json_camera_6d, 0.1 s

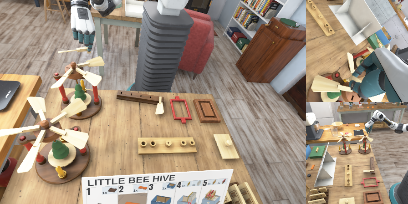R -259 -220 659, -25 67 70, 43 72 -54, 2, tips 15 33 124, 16 55 126, 7 45 63, -10 43 56, -22 42 51. Base. Camera 714, 17 -65 -74
{"arm": {"position": [-0.259, -0.220, 0.659], "rotation": [0.869, -0.161, 0.469, 0.427, 0.724, -0.542], "gripper": 0.002, "thumb": [0.015, 0.033, 0.124], "index": [0.016, 0.055, 0.126], "middle": [0.007, 0.045, 0.063], "ring": [-0.010, 0.043, 0.056], "little": [-0.022, 0.042, 0.051]}, "base": [0.000, 0.000, 0.000]}

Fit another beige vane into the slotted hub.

{"arm": {"position": [-0.315, -0.208, 0.643], "rotation": [0.929, -0.031, 0.370, 0.267, 0.747, -0.609], "gripper": 0.000, "thumb": [0.017, 0.047, 0.120], "index": [0.019, 0.041, 0.121], "middle": [0.007, 0.045, 0.063], "ring": [-0.011, 0.044, 0.055], "little": [-0.021, 0.041, 0.051]}, "base": [0.000, 0.000, 0.000]}
